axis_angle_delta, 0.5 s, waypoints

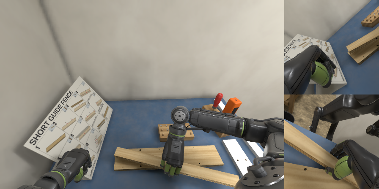R 256 -267 874, 3 3 -100, -76 65 0, 33, tips 14 23 124, 21 70 125, 4 70 125, -12 71 122, -27 64 109. L 380 36 938, 21 -16 -97, -79 55 -26, 0, tips 21 -44 80, 17 -48 124, 6 -44 75, -10 -40 67, -22 -38 60. Base. Camera 98 -41 1448, 69 -35 -63, -45 -89 0

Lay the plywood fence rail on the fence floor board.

right position: -2.8 1.3 -3.1; rotation: 0.00 0.01 1.00 16.4; gripper: 1.7; thumb: 0.7 5.5 -3.2; index: -0.1 -3.4 -1.4; middle: 0.1 -1.8 -0.8; ring: 0.1 -1.1 -0.3; little: 0.0 0.0 0.0
left rotation: -1.00 0.02 -0.04 0.1; thumb: 0.0 0.0 0.0; index: 0.0 -0.1 0.0; middle: 0.0 0.0 0.1; ring: 0.0 0.0 0.0; little: -0.1 0.0 0.0
